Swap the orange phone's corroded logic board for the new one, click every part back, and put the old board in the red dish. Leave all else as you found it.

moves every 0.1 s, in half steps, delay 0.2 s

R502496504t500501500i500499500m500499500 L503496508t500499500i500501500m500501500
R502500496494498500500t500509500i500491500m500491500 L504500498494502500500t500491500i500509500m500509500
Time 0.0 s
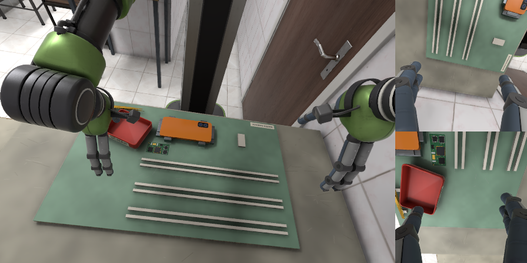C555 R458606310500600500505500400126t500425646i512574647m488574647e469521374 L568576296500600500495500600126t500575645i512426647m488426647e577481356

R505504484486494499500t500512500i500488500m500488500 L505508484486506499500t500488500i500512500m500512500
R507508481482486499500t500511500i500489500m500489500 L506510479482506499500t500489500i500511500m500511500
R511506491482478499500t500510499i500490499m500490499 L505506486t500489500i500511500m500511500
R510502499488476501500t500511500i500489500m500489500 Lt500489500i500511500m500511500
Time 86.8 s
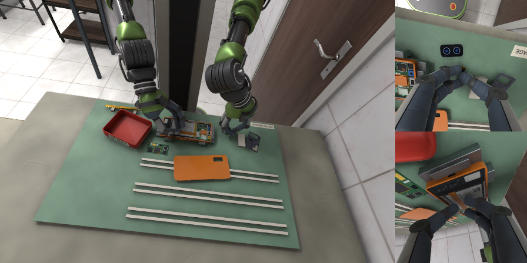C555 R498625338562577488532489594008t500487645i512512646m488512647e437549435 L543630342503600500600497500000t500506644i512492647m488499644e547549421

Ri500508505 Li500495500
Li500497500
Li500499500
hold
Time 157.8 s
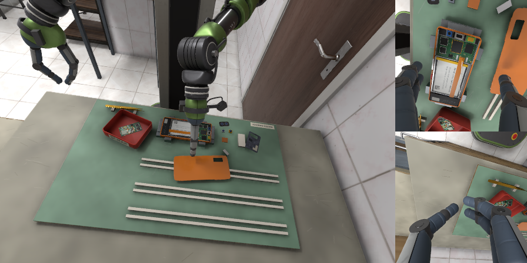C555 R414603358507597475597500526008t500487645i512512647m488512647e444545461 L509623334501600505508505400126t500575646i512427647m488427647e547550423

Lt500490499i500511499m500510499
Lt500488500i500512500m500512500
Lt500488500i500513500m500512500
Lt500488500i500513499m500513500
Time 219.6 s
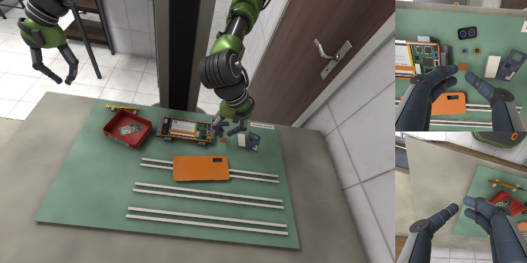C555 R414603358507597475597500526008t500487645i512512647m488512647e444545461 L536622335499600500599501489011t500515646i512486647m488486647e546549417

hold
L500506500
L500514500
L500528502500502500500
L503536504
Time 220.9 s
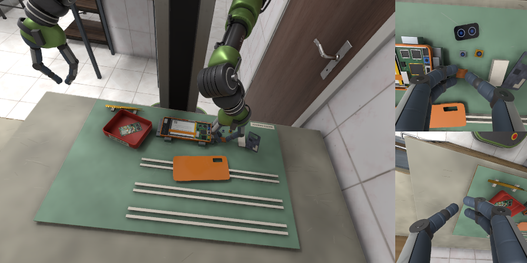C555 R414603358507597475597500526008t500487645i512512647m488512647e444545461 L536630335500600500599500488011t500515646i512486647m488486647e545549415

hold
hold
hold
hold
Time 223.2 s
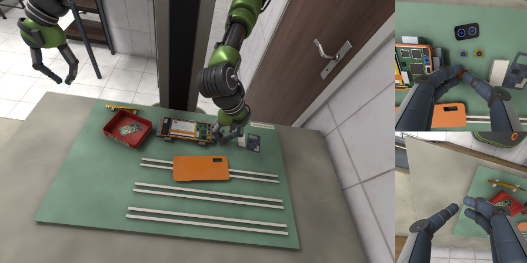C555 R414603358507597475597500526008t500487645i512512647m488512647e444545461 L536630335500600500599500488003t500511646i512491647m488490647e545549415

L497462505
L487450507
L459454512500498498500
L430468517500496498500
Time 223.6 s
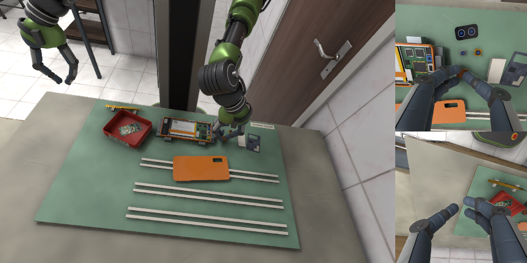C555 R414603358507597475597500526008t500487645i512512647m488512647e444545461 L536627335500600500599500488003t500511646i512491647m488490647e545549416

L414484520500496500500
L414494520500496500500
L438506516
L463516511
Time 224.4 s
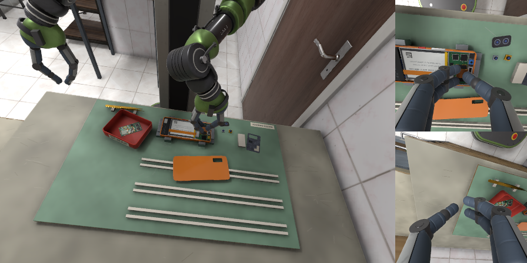C555 R414603358507597475597500526008t500487645i512512647m488512647e444545461 L519623339501600500600499491003t500511646i512491647m488490647e542549414

hold
L500504500
L500508500
L502512500
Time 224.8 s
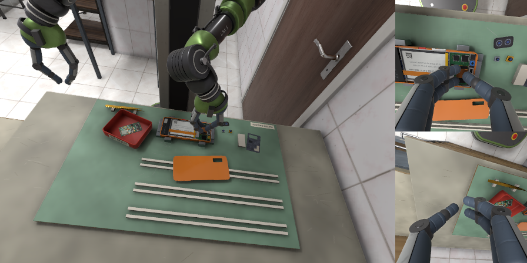C555 R414603358507597475597500526008t500487645i512512647m488512647e444545461 L519623339500600500600500491003t500511646i512491647m488490647e542549414

L502512502
L502510502
L500508502
hold
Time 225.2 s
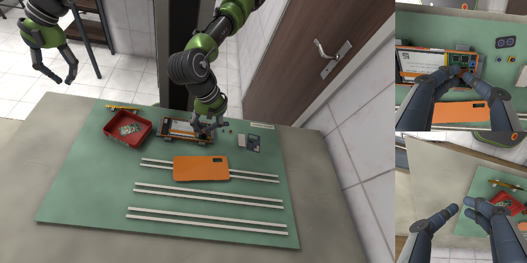C555 R414603358507597475597500526008t500487645i512512647m488512647e444545461 L519625339500600500600500491003t500511646i512491647m488490647e542548413

hold
hold
Lt500490496i500508496
Lt500495498i500504498m500504498
Lt500500499i500500499m500500499
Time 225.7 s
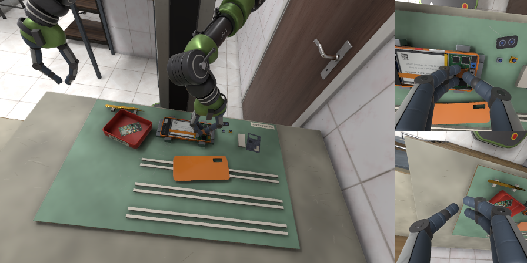C555 R414603358507597475597500526008t500487645i512512647m488512647e444545461 L519626338500600500600500491003t500511646i512491647m488490647e542548413

Lt500501500i500498499m500498500
Lt500502500
Li500497500m500498500
Li500499500m500497500
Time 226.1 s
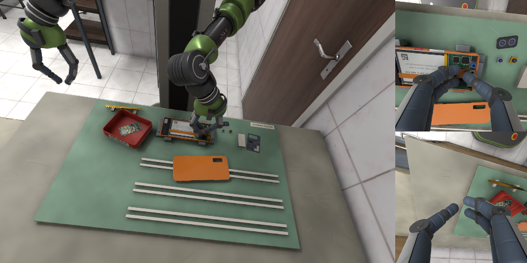C555 R414603358507597475597500526008t500487645i512512647m488512647e444545461 L519626338500600500600500491004t500511645i512490646m488490646e542548413

hold
L500498502
L500494502m500498501
L500490502500502502500
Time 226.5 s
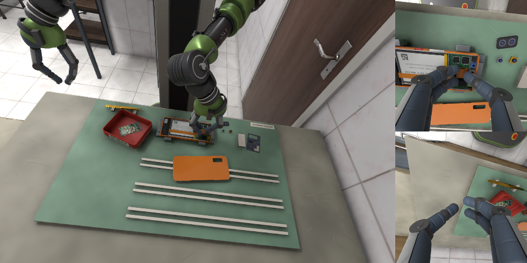C555 R414603358507597475597500526008t500487645i512512647m488512647e444545461 L519626338500600500600500491007t500513645i512488646m488489646e542548413

L500486502499502506500m500500501
L500484500501500514500m500501500
L500484498501500524500
L500488498504500532500
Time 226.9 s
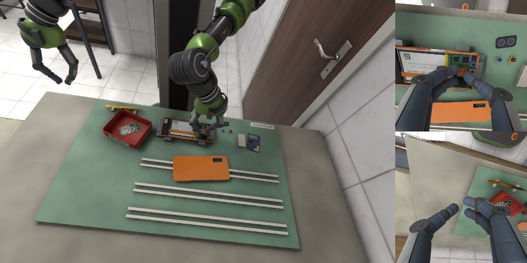C555 R414603358507597475597500526008t500487645i512512647m488512647e444545461 L519625338498600500600502490008t500513645i512488646m488487647e542549414

L497490496503500536500
L497488496503498538500
L497488496503498536500
L498490498502498530500
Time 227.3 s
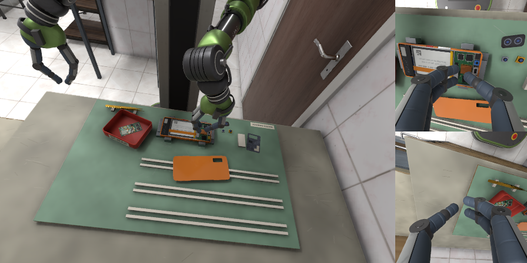C555 R414603358507597475597500526008t500487645i512512647m488512647e444545461 L518623338481598502598519491008t500513645i512488646m488488647e544549416

L498492498500500522500
L498494500501500514500
hold
L500498500501500504500
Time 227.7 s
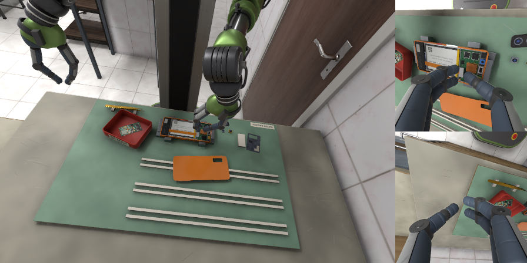C555 R414603358507597475597500526008t500487645i512512647m488512647e444545461 L517621337465594503593535492008t500513645i512488646m488488647e546549418

hold
hold
hold
L501506508t500502500i500498500m500498500
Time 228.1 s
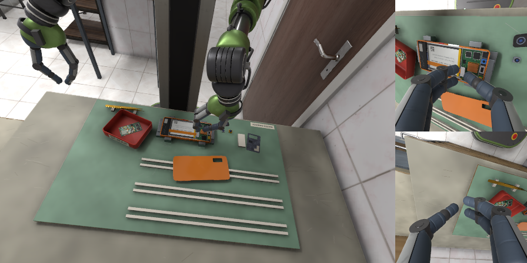C555 R414603358507597475597500526008t500487645i512512647m488512647e444545461 L517621337463593503592538492008t500513645i512488646m488488647e546549418

L502514512
L503522514500502500500
L504524511
L507522507
L509520504
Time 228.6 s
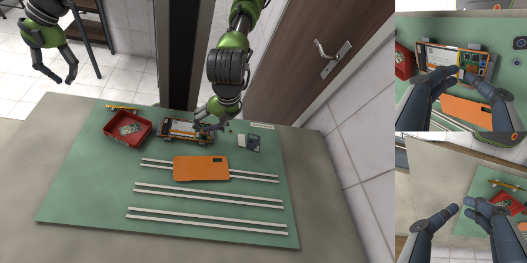C555 R414603358507597475597500526008t500487645i512512647m488512647e444545461 L517623338463593503592538492011t500515645i512487646m488486647e547549419

L509520504
L507524507t500504502
L507522507t500507503
L507518507t500510504
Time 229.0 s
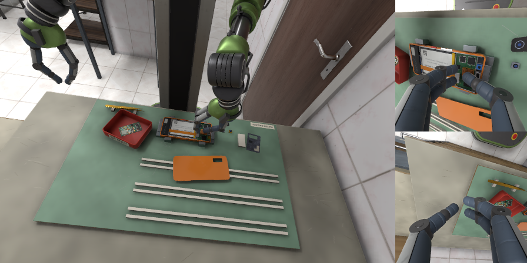C555 R414602358507597475597500526008t500487645i512512647m488512647e444545461 L518626338463593503592538491007t500510643i512486646m488486647e547549419

L505516507t500513506
Lt500516507
Lt500519507
Lt500521508
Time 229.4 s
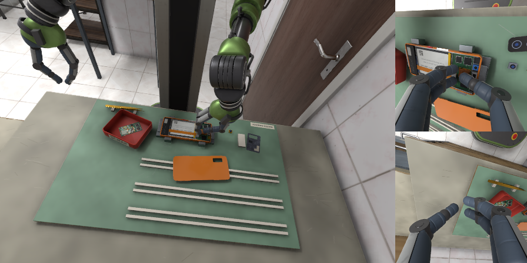C555 R414603358507597475597500526008t500487645i512512647m488512647e444545461 L519627338462593503592538491002t500505641i512486646m488486647e547549419

Lt500523508
Lt500525508
L499512506t500511505m500501500
L497506505t500501501i500506498m500507497
L493500505t500489495i500515494m500516493
L489492504t500479487i500523488m500523488
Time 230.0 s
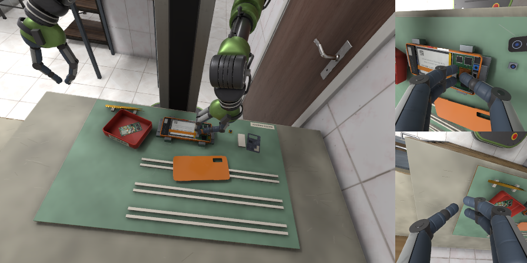C555 R414603358507597475597500526008t500487645i512512647m488512647e444545461 L519627338462593503592538491002t500506642i512486646m488486647e547549419

L488482502t500479487i500520490m500520490
L490472502t500487492i500513494m500513494
L494468503t500512507i500494504m500493504
L498464502t500511506i500493504
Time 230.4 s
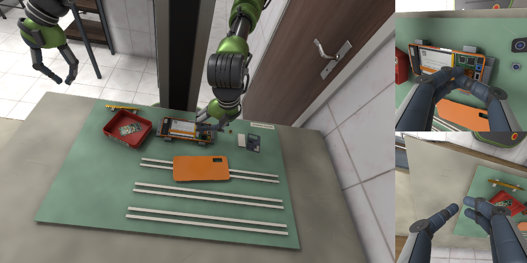C555 R414603358507597475597500526008t500487645i512512647m488512647e444545461 L518625339463593503592538491000t500498638i512497642m488497642e547549419

L507466503499498496500t500513506i500493504m500492504
L517474503499498492500t500507503i500496502m500496502
L536486505499496482500
L556498508499494472500
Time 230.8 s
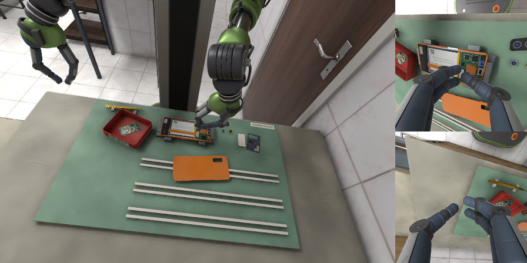C555 R414602358507597475597500526008t500487645i512512647m488512647e444545461 L518620339464593503593537492002t500510644i512491646m488490646e547549420

L574504512499492464500i500501500m500501500
L584508514498492458500
L585510516498492456500
L580510513498492458500
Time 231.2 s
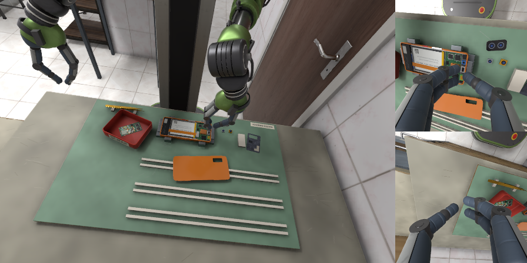C555 R414603358507597475597500526008t500487645i512512647m488512647e444545461 L525619339475597502597525494004t500511645i512490647m488490647e547549421

L565508512498492466500
L548504507499494476500
L530502507499496484500
hold
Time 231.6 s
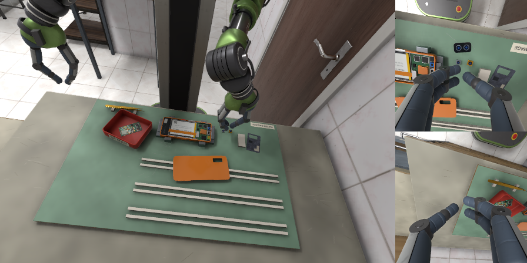C555 R414602358507597475597500526008t500487645i512512647m488512647e444545461 L540621342500600500600500499003t500511645i512491647m488491647e548549423

hold
L502500502
hold
hold
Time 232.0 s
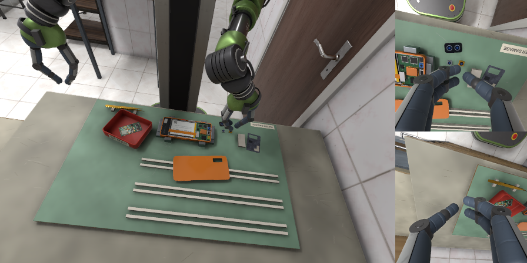C555 R414603358507597475597500526008t500487645i512512647m488512647e444545461 L543622342505600500600495500003t500511645i512491647m488491647e548549423

L500506502500504500500
L498514502500506500500
L499528504500512500500
L498536502500514500500
L499534504500514500500
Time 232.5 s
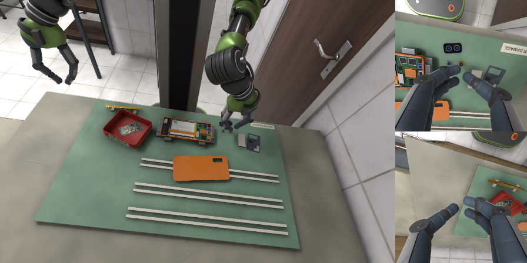C555 R414603358507597475597500526008t500487645i512512647m488512647e444545461 L543623342505600500600495498003t500511645i512491647m488491647e548549423

L500526502
L500518502
L500514502
L500508502
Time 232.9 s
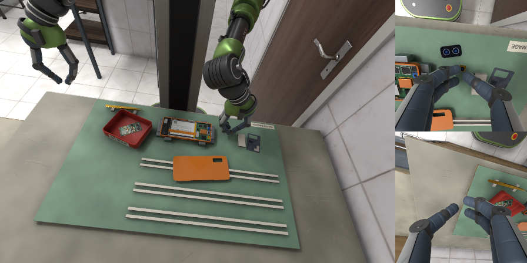C555 R414603358507597475597500526008t500487645i512512647m488512647e444545461 L543628342505600500599495491003t500511645i512491647m488491647e548549423

hold
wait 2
Lt500496501i500505500m500505500
hold
Lt500496500m500505500
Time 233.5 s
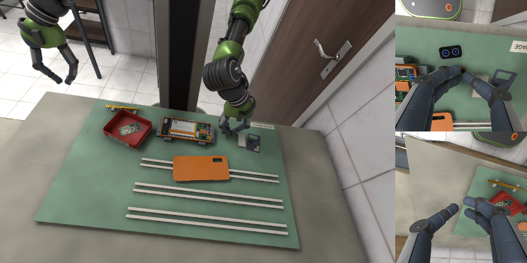C555 R414603358507597475597500526008t500487645i512512647m488512647e444545461 L543630342505600499599495491003t500511645i512491647m488491647e548549423

Li500503499m500502499
Lt500494497i500505498m500505498
Lt500491496i500508497m500507497
Lt500490495i500509496m500507497
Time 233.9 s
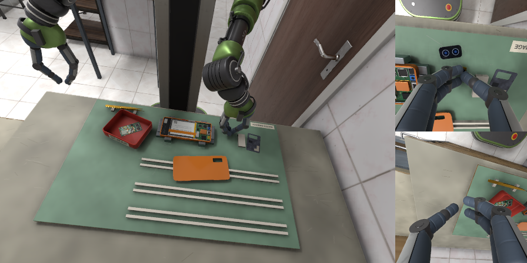C555 R414603358507597475597500526008t500487645i512512647m488512647e444545461 L543630342505600499599495491000t500508646i512495647m488495647e548549423

hold
hold
hold
L500498502
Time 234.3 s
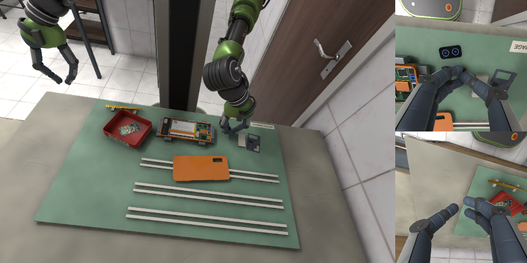C555 R414603358507597475597500526008t500487645i512512647m488512647e444545461 L543630342505600499599495491000t500507645i512494647m488499645e548549423

L500494502
L500488502
L500480502
L494468501
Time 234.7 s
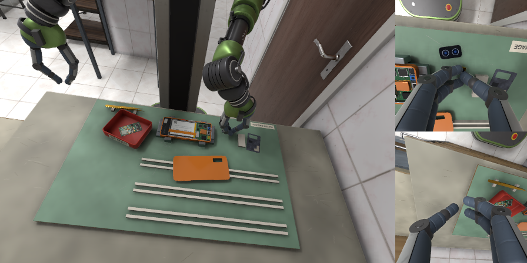C555 R414603358507597475597500526008t500487645i512512647m488512647e444545461 L543630342505600499599495491000t500507645i512494648m488499645e548549423

L484454503500498502500
L460452502501494508500
L425462504503490514500
L401478503503486518500
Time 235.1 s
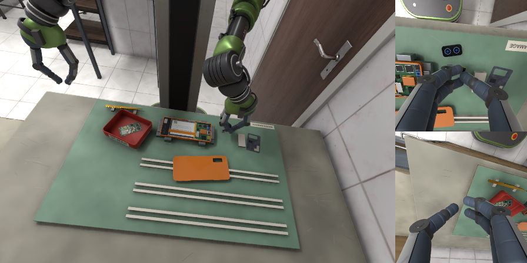C555 R414603358507597475597500526008t500487645i512512647m488512647e444545461 L542625342505600499600495492000t500506645i512494648m488499645e548550424

L397488503503484518500
L415500504503486514500
L443512503
L470518504
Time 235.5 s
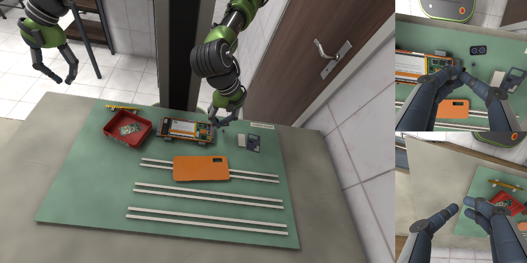C555 R414603358507597475597500526008t500487645i512512647m488512647e444545461 L528620343497600501600503498000t500506645i512494648m488499645e546549420

hold
hold
hold
hold
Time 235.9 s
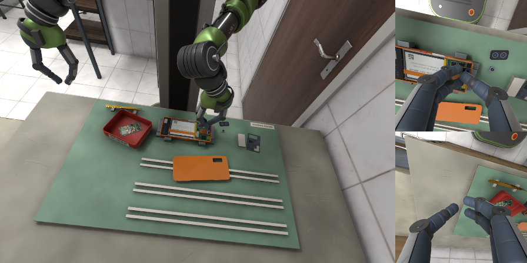C555 R414603358507597475597500526008t500487645i512512647m488512647e444545461 L521622343494600501600506502000t500506645i512494648m488499645e545549418

L500504502
L498510502
L498512502500498502500
L500512502
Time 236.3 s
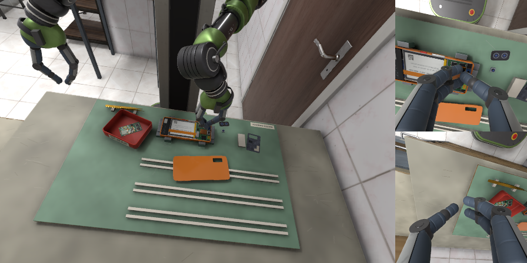C555 R414603358507597475597500526008t500487645i512512647m488512647e444545461 L521623343494600501600506502000t500506645i512494648m488499645e545549417

L501510504
L503508504
L500504502
L500502502
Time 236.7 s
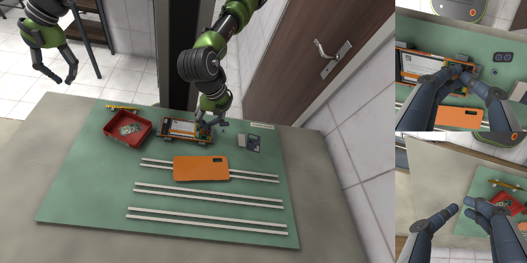C555 R414603358507597475597500526008t500487645i512512647m488512647e444545461 L521625343493600502600507503000t500506645i512494648m488499645e544549417

hold
hold
Lt500492497i500508496m500503499
Lt500497498i500504497m500499499
Lt500502500i500499499m500494501
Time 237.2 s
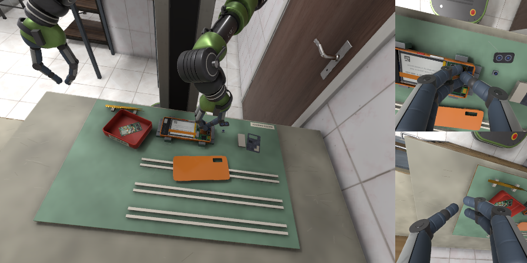C555 R414603358507597475597500526008t500487645i512512647m488512647e444545461 L521626343493600502600507503000t500506645i512494648m488499645e544549417

Lt500504500i500497499m500492501
Lt500504501i500496500
Li500497500
hold
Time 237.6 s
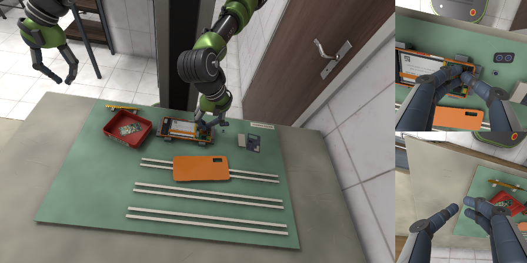C555 R414603358507597475597500526008t500487645i512512647m488512647e444545461 L521626343493600502600507503000t500509645i512493646m488493646e544549417

hold
L500498502
L500494502
L500490502498502500500
L500486502499502504500
L500484502500504510500
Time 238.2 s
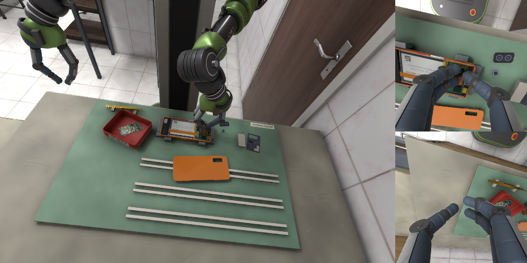C555 R414603358507597475597500526008t500487645i512512647m488512647e444545461 L521625343493600502600507503003t500511646i512490646m488490646e544549417

L498486502499506518500
L496486501499508525500
L496488503500510531500
L496488503498512533500
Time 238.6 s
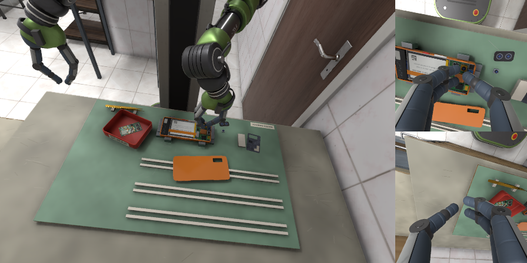C555 R414603358507597475597500526008t500487645i512512647m488512647e444545461 L520623343486599501599514500003t500511646i512490646m488490646e545549419

L496488503500512531500
L496490501499510527500
L496492501499506518500
L498494500498504513500
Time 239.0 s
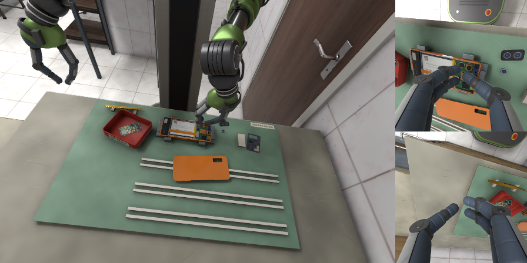C555 R414603358507597475597500526008t500487645i512512647m488512647e444545461 L519621343470595503595531494003t500511646i512490646m488490646e548549423

hold
L500498502
hold
hold
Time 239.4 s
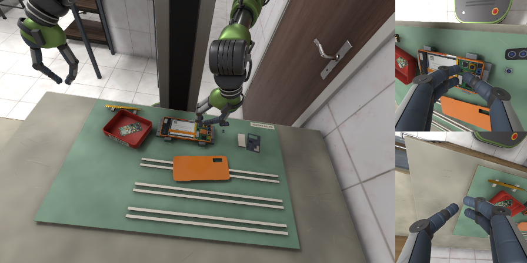C555 R414603358507597475597500526008t500487645i512512647m488512647e444545461 L519620343463593503592537492003t500511646i512490646m488490646e548550424

hold
Lt500504500i500496500m500496500
hold
Lt500504500i500496500
hold
L501500504
L501506508
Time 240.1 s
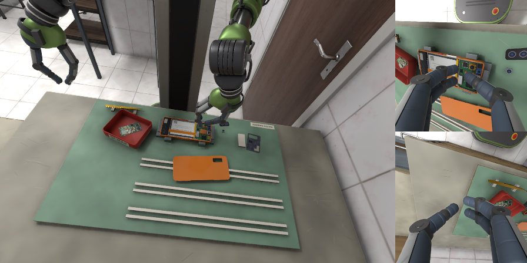C555 R414603358507597475597500526008t500487645i512512647m488512647e444545461 L518620343463593503592537492011t500515646i512487646m488487646e548550424

L502514512
L503522514
L504524511
L506522509
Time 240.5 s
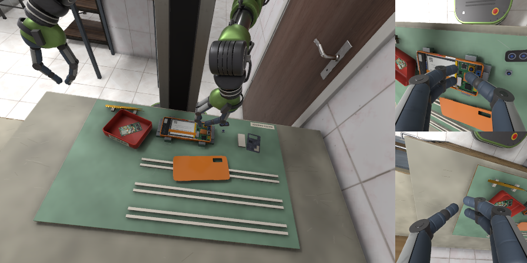C555 R414603358507597475597500526008t500487645i512512647m488512647e444545461 L519622344463593503592537492012t500515646i512486646m488486646e548550425

L509522504
L507524507
L507526507
L505524507t500508503
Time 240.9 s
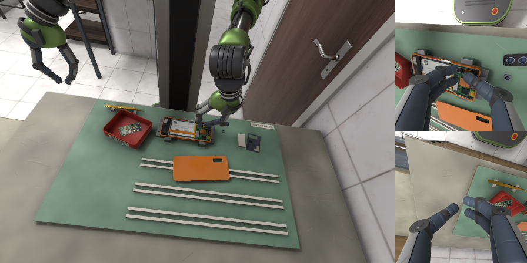C555 R414602358507597475597500526008t500487645i512512647m488512647e444545461 L520625344463593502592537492007t500510643i512486646m488486646e549549426

L505522507t500510504
L503518507t500514506
Lt500517507
Lt500519508
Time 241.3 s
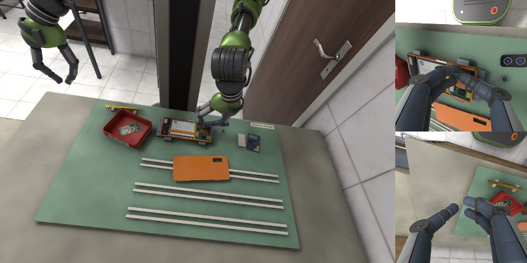C555 R414602358507597475597500526008t500487645i512512647m488512647e444545461 L521626344463593502592537491002t500505640i512486646m488486646e549549426

Lt500522509
Lt500524509
Lt500526509
L501514506t500537507i500492500m500491500
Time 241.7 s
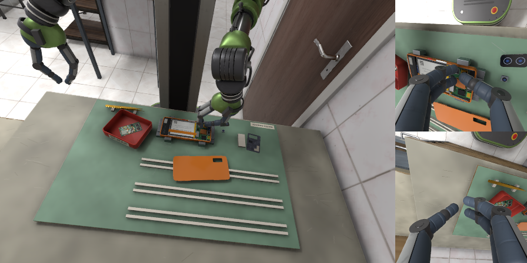C555 R414603358507597475597500526008t500487645i512512647m488512647e444545461 L521626344463593502592537491002t500505641i512486646m488486646e549550426

L499510506t500541506i500491500
L497504505t500544506
L497500505t500545505
L498498502t500542504
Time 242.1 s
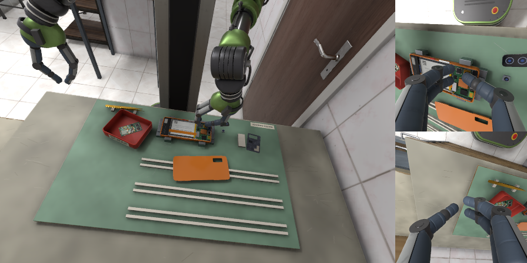C555 R414603358507597475597500526008t500487645i512512647m488512647e444545461 L520625345462593502592538491015t500512642i512480646m488480647e549550426

L498498502
L502490502502500500500t500528502
L506482501t500525501
L508476498t500522501
